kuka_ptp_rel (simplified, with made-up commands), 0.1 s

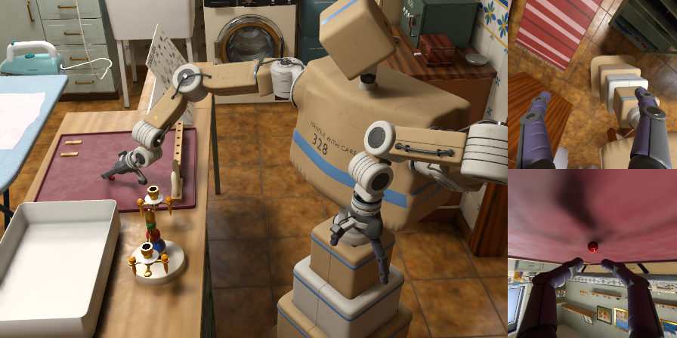R joints 83 54 -123 66 -49 -44 88, 440 -697 845, 26 -77 -59, 95 32 0, 26, tips 0 -22 146, 0 21 146. L joints 139 35 -112 140 -64 30 -76, 260 228 1041, 0 0 -100, 0 -100 0, 126, tips 0 75 146, 0 -74 147. Torso joints 503. Base. Camera 957 760 1894, -50 -64 -58, -79 62 -1

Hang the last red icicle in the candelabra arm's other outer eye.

R: PTP_REL {A1 -1.26, A2 -0.76, A3 0.08, A4 -1.36, A5 0.87, A6 0.36, A7 -0.06}
